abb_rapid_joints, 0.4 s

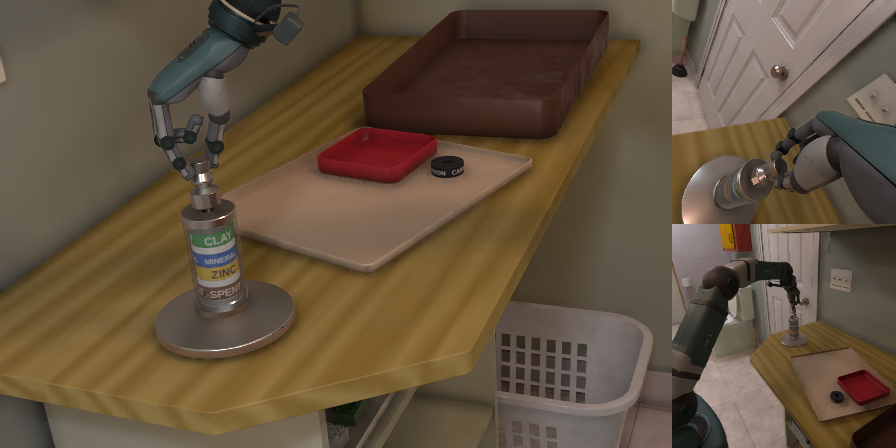R joints -17 36 63 44 0, 722 221 194, 0 0 -100, 96 30 0, 1, tips 4 36 124, 25 59 126, 6 44 77. Torso joints 530. Base. Camera 374 1158 565, 20 -89 -42, -98 -17 -10
MoveAbsJ [-17.2,35.6,62.9,44.5,0.0], vmax, fine, tool0;
g_MoveTo 1.0;
Set_thumb [4.0,35.7,124.4];
Set_index [24.6,59.3,125.9];
Set_middle [6.3,44.1,76.7];
Set_torso [529.8];
Set_base [0.0,0.0,0.0];

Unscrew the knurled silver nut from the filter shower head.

g_MoveTo 3.0;
Set_thumb [-0.8,34.9,124.3];
Set_index [29.6,60.6,125.9];
Set_middle [6.3,44.1,76.8];
